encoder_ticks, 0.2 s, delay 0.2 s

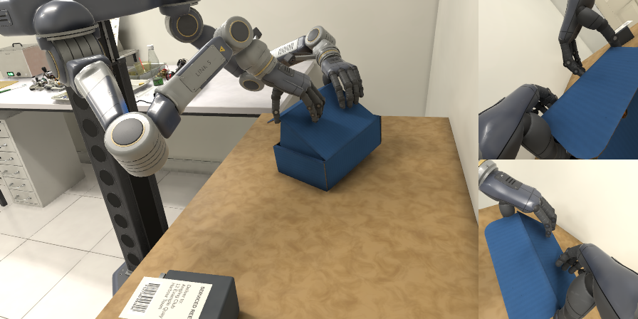R joints 23 67 -67 101 45 -83 53, 507 5 920, -2 19 -98, 96 27 4, 70, tips -6 2 121, 21 86 125, 4 86 125, -12 87 122, -28 89 109. L joints 47 49 -55 84 86 -61 -50, 580 125 899, 31 -39 -87, -43 76 -49, 66, tips 11 -5 123, 21 -86 125, 4 -87 126, -12 -87 121, -28 -89 109. Torso joints 486. Base. Camera 788 -777 1246, -45 77 -46, 89 44 -12
2315,2811,1284,3202,2561,1105,2647,70,-6,2,121,21,86,125,4,86,125,-12,87,122,-28,89,109,2577,2602,1427,3009,3029,1352,1479,66,11,-5,123,21,-86,125,4,-87,126,-12,-87,121,-28,-89,109,486,0,0,2048

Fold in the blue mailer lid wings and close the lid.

2302,2808,1280,3202,2546,1111,2671,54,36,27,119,21,86,125,4,86,125,-12,87,122,-28,89,109,2306,2812,1452,2637,3114,1257,1188,51,22,-12,125,21,-86,125,4,-87,125,-12,-87,121,-28,-89,109,486,0,0,2048
